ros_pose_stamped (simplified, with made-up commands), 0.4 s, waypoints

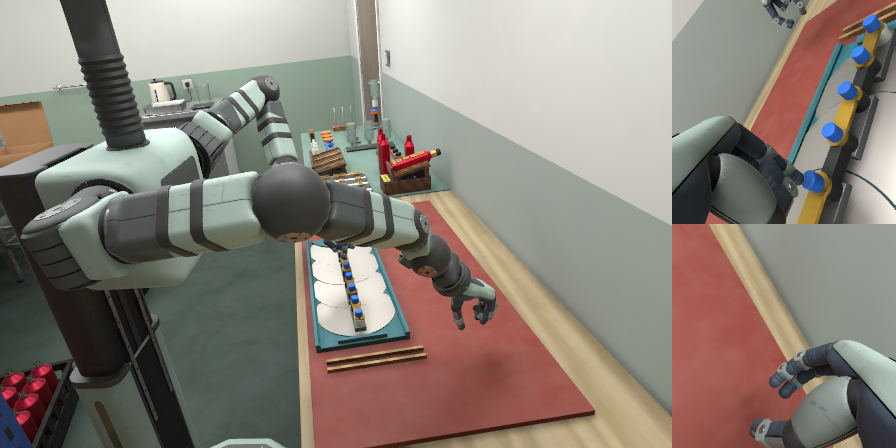R 622 -23 898, 0 0 -100, 91 42 0, 29, tips 12 18 105, 20 60 105, 6 60 105, -9 34 55. L 369 256 892, 14 -5 -99, -93 34 -15, 0, tips 18 -37 68, 14 -41 105, 5 -36 62, -9 -34 55. Base. Camera 466 -693 1434, -10 90 -43, 99 6 -10
right_pose: {position: {x: 0.6217, y: -0.0231, z: 0.8976}, orientation: {x: -0.538, y: -0.843, z: 0.000, w: 0.000}}
right_gripper: {position: 0.0291}
right_thumb: {thumb_x: 0.0123, thumb_y: 0.0184, thumb_z: 0.1045}
right_index: {index_x: 0.0205, index_y: 0.0598, index_z: 0.1050}
right_middle: {middle_x: 0.0056, middle_y: 0.0604, middle_z: 0.1050}
right_ring: {ring_x: -0.0088, ring_y: 0.0338, ring_z: 0.0553}
left_pose: {position: {x: 0.3694, y: 0.2561, z: 0.8924}, orientation: {x: -0.570, y: 0.818, z: -0.064, w: 0.044}}
left_gripper: {position: 0.0000}
left_thumb: {thumb_x: 0.0175, thumb_y: -0.0371, thumb_z: 0.0678}
left_index: {index_x: 0.0143, index_y: -0.0407, index_z: 0.1048}
left_middle: {middle_x: 0.0051, middle_y: -0.0363, middle_z: 0.0623}
left_ring: {ring_x: -0.0086, ring_y: -0.0335, ring_z: 0.0553}
base: {forward: 0.0000, left: 0.0000, turn_left: 0.000}

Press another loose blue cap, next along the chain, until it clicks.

right_pose: {position: {x: 0.6233, y: -0.0239, z: 0.8959}, orientation: {x: -0.538, y: -0.843, z: 0.001, w: 0.001}}
right_gripper: {position: 0.0292}
right_thumb: {thumb_x: 0.0125, thumb_y: 0.0179, thumb_z: 0.1046}
right_index: {index_x: 0.0205, index_y: 0.0602, index_z: 0.1050}
right_middle: {middle_x: 0.0055, middle_y: 0.0612, middle_z: 0.1050}
right_ring: {ring_x: -0.0084, ring_y: 0.0340, ring_z: 0.0549}
left_pose: {position: {x: 0.3710, y: 0.2554, z: 0.8921}, orientation: {x: -0.571, y: 0.817, z: -0.062, w: 0.043}}
left_thumb: {thumb_x: 0.0181, thumb_y: -0.0369, thumb_z: 0.0683}
left_index: {index_x: 0.0139, index_y: -0.0406, index_z: 0.1049}
left_middle: {middle_x: 0.0050, middle_y: -0.0363, middle_z: 0.0625}
left_ring: {ring_x: -0.0082, ring_y: -0.0337, ring_z: 0.0556}
base: {forward: 0.0001, left: 0.0000, turn_left: 0.000}
